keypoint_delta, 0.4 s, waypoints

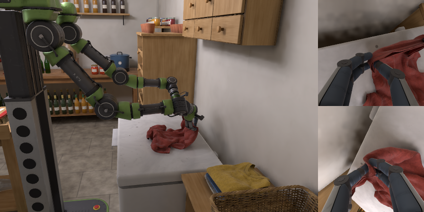R 201 527 1181, 25 89 37, -61 44 -65, 0, tips 0 -9 145, 12 3 147, -12 4 146. L 171 528 1376, 45 83 -31, -24 -22 -95, 0, tips 0 5 146, 12 -5 147, -12 -4 147. Base. Camera 1484, 0 32 95, 100 -1 0

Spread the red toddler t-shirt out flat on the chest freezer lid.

R501553497501500499501500499t500528482i500476486m500479488 L500554502500498497502500506t500470480i500522487m500523487 B500500500
